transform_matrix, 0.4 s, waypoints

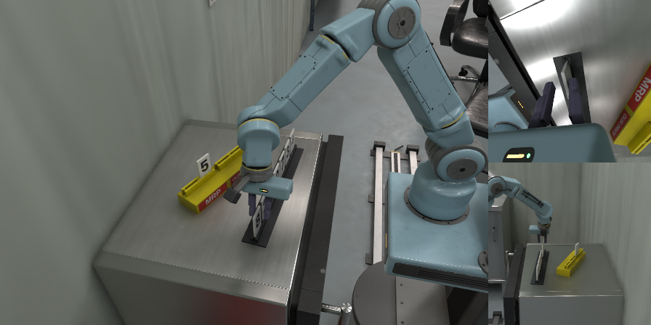R 498 280 81, 1 26 -97, 100 -8 -1, 23. Camera 327 833 717, 24 -72 -65, -96 -27 -6
matrix: 0.075 0.997 0.013 0.498 0.964 -0.076 0.256 0.280 0.256 -0.007 -0.967 0.081; gripper: 0.023

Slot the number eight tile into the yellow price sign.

matrix: 0.075 0.997 0.013 0.496 0.964 -0.076 0.257 0.281 0.257 -0.006 -0.966 0.056
